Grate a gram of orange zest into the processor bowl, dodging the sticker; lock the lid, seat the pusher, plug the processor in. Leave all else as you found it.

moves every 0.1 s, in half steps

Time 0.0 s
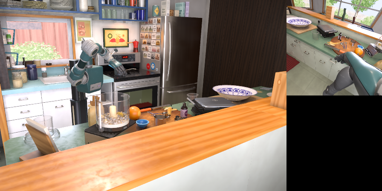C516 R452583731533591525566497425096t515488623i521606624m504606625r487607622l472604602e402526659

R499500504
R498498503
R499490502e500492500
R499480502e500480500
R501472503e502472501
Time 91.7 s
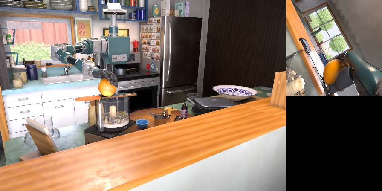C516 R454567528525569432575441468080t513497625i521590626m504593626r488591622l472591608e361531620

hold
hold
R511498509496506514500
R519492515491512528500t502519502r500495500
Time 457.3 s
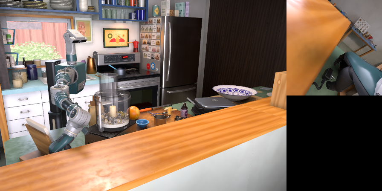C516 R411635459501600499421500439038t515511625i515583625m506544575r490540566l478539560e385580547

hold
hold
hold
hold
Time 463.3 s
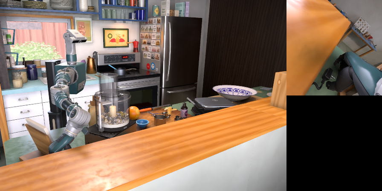C516 R411635459501600499421500439038t515511625i515583625m506544575r490540566l478539560e385580547

hold
hold
hold
hold
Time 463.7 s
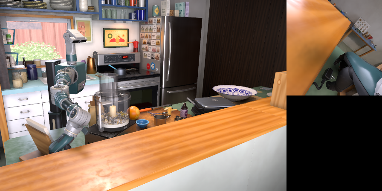C516 R411635459501600499421500439038t515511625i515583625m506544575r490540566l478539560e385580547

hold
hold
hold
hold
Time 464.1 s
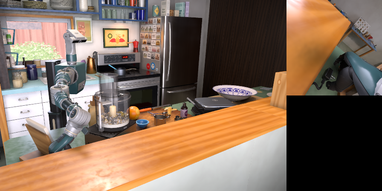C516 R411635459501600499421500439038t515511625i515583625m506544575r490540566l478539560e385580547

hold
hold
hold
hold
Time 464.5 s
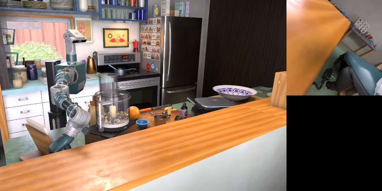C516 R411635459501600499421500439038t515511625i515583625m506544575r490540566l478539560e385580547

hold
hold
hold
hold
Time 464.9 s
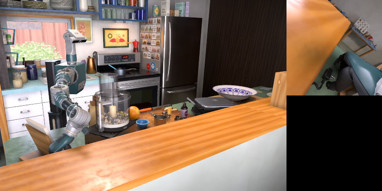C516 R411635459501600499421500439038t515511625i515583625m506544575r490540566l478539560e385580547

hold
hold
hold
hold
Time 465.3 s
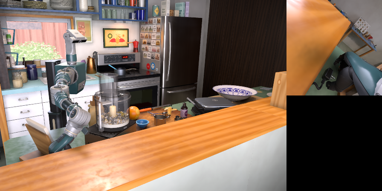C516 R411635459501600499421500439038t515511625i515583625m506544575r490540566l478539560e385580547

hold
hold
hold
hold
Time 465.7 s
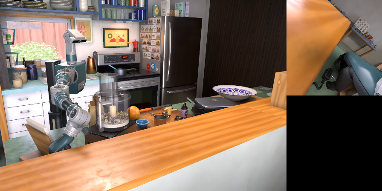C516 R411635459501600499421500439038t515511625i515583625m506544575r490540566l478539560e385580547

hold
hold
hold
hold
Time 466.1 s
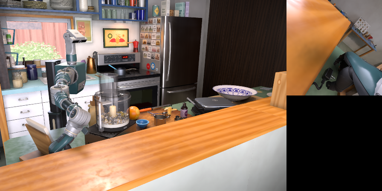C516 R411635459501600499421500439038t515511625i515583625m506544575r490540566l478539560e385580547

hold
hold
hold
hold
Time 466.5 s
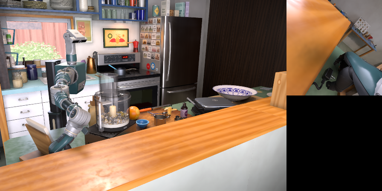C516 R411635459501600499421500439038t515511625i515583625m506544575r490540566l478539560e385580547

hold
hold
hold
R498508506501504498500
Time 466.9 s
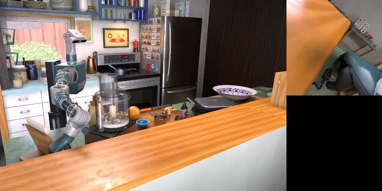C516 R411635459501600499421500439038t515511625i515583625m506544575r490540566l478539560e385580547

R498520506501506498500
R500524507498506499500
R494520508497506501500
R493512510
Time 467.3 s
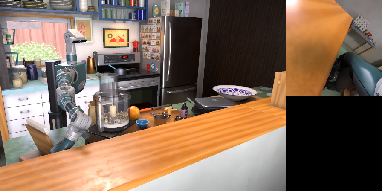C516 R412640459501600499418500443038t515511625i515583625m506544575r490540566l478539560e392583549

Re530506513
hold
Rt500503500i500497500
Rt500509500i500492500
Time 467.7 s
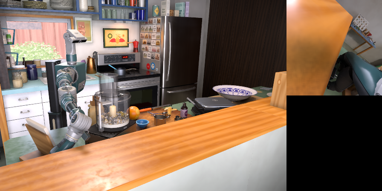C516 R411641459501600499418500443037t516511625i515583626m506544575r490540566l478539560e393583550

Rt500512500i500488500
R494498508t500511500i500488500
Rt500510500i500500499
Rt500501499i500498499
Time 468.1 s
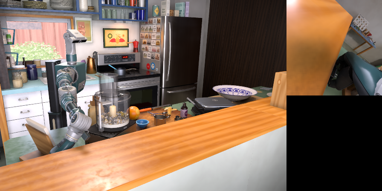C516 R411641459501600499418500443026t515518625i515575626m506544575r490540566l478539560e394583550

Rt500504499i500493499m500500499r500500499l500500499
Rt501507498i501487498m500500497r500500497l501500497
Rt501511498i501486498
Rt501512498i501488498m500500497r500500497l501501497
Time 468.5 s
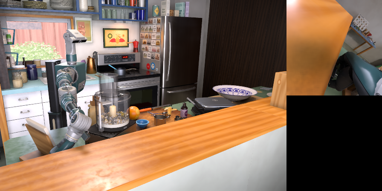C516 R411641459501600499418500443026t515517624i515573625m506544572r490540564l479539557e394583550

Rt501513498m500500497r500500497l501500497
Rm500500497r500500497l500500498
Ri502489498m500500497r500500497l500500498
hold
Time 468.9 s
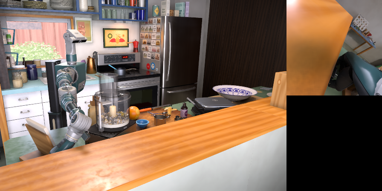C516 R411641459501600499418500443026t515518624i515573625m506544568r490540561l479540555e394583550

Rm500500497r500501497l500501498
hold
Rm500500497r500501498l500501498
hold
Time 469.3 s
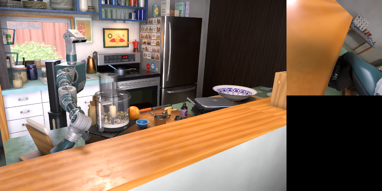C516 R411641459501600499418500443026t515518624i515573625m506544565r490541558l478541552e394583550

Rm500501498r500501499
hold
hold
Rm500501499r499501499l500501499
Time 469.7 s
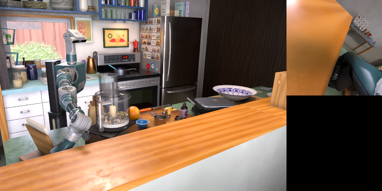C516 R411641459501600499418500443026t515518624i515573625m506545563r490541557l478541552e394583550

hold
hold
hold
hold
